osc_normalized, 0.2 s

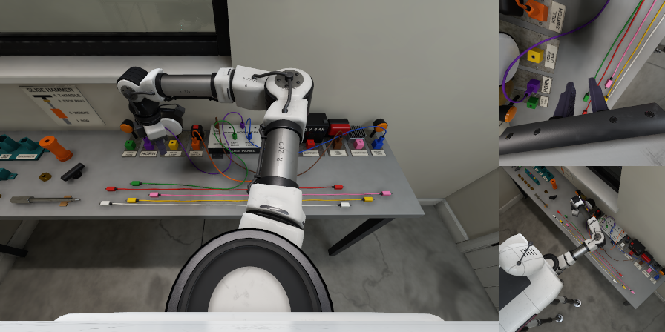R 675 289 938, -4 8 -100, -85 -53 -1, 24. Base. Head 0 55. Camera 242 0 1450, 57 0 -82, 0 -100 0

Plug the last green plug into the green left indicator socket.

[-0.125, 0.072, -0.036, 0.300, 0.157, -0.195, 0.57, 0.000, 0.000, 0.000, 0.000, 0.000]
